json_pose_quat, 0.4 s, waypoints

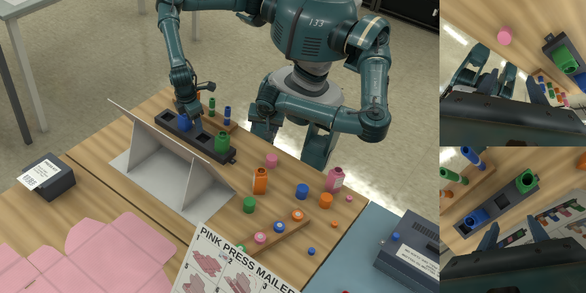R 456 -147 1001, -21 8 -97, 36 93 0, 60. L 325 51 1011, -36 -19 -91, 46 -89 0, 60. Base. Camera 1342 638 2050, -57 -43 -70, -64 77 4
{"right": {"position": [0.456, -0.147, 1.001], "rotation": [0.110, -0.181, -0.977, -0.021], "gripper": 0.060}, "left": {"position": [0.325, 0.051, 1.011], "rotation": [0.050, 0.951, 0.229, -0.204], "gripper": 0.060}, "base": [0.000, 0.000, 0.000]}

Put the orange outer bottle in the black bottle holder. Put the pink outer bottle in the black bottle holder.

{"right": {"position": [0.450, -0.024, 1.002], "rotation": [0.176, -0.286, -0.940, -0.057]}, "left": {"position": [0.301, 0.169, 1.005], "rotation": [-0.005, 0.981, -0.008, -0.194]}}
